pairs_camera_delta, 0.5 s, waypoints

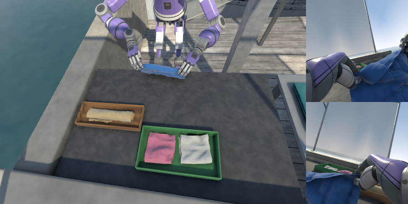R -68 -207 951, 42 88 24, -21 35 -92, 0, tips 15 46 121, 22 56 124, 4 56 124, -13 53 122. L 161 -175 959, -51 75 43, 21 -37 90, 0, tips 15 -45 122, 21 -58 125, 4 -59 125, -12 -54 122. Base. Camera 1647, -11 -52 -85

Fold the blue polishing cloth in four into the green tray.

R: position x=-2 y=+44 z=+8 rotation rx=-5.4 ry=-0.8 rz=+2.7 thumb thumb_x=+3 thumb_y=+15 thumb_z=-8 index index_x=-2 index_y=-12 index_z=-5 middle middle_x=+0 middle_y=-5 middle_z=-2 ring ring_x=+0 ring_y=+0 ring_z=+0 | L: position x=-2 y=+41 z=+7 rotation rx=-4.7 ry=-0.2 rz=+1.2 thumb thumb_x=+2 thumb_y=-17 thumb_z=-8 index index_x=-1 index_y=+12 index_z=-5 middle middle_x=+0 middle_y=+6 middle_z=-3 ring ring_x=+0 ring_y=+0 ring_z=+0 | base forward=+0 left=+0 turn_left=+0.0
